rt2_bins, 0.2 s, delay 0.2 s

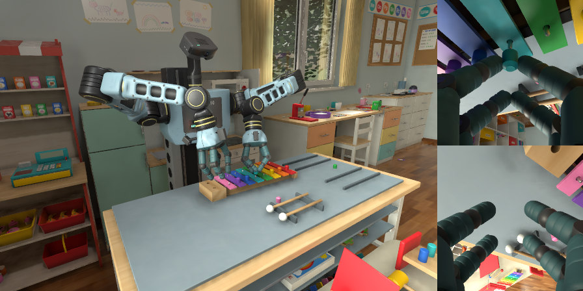R 500 -149 126, 22 14 -96, -55 83 0, 24, tips 18 -20 131, 19 20 131, -19 20 131, -19 -20 131. L 463 20 87, 37 -19 -91, 49 87 1, 10, tips 19 13 131, 19 -13 131, -19 -6 129, -19 8 128. Base. Camera 1058 -470 390, -83 48 -27, 51 86 -4

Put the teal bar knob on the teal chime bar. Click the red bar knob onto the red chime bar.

0 128 128 128 128 128 128 199 128 128 128 128 128 128 128 128 128 128 128 128 128 128 125 128 128 128 255 128 128 128 128 128 128 128 128 128 128 128 128 128 128 128
